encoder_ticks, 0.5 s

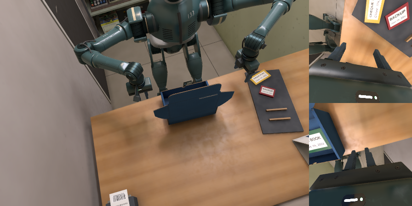R joints 108 57 -95 107 -77 97 -131, 430 -259 122, 0 0 -100, 3 -100 0, 26. L joints 130 53 -124 113 -69 81 -29, 412 246 109, 0 0 -100, 98 18 0, 83. Torso joints 260. Base. Camera 960 -185 971, -49 -3 -87, 18 98 -13
3277,2694,965,3269,1167,3147,558,26,3531,2650,633,3331,1267,2968,1722,83,260,0,0,2048

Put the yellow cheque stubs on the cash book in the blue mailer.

3277,2695,964,3270,1166,3146,558,26,3474,2857,638,3292,1139,3035,1630,83,261,0,0,2048
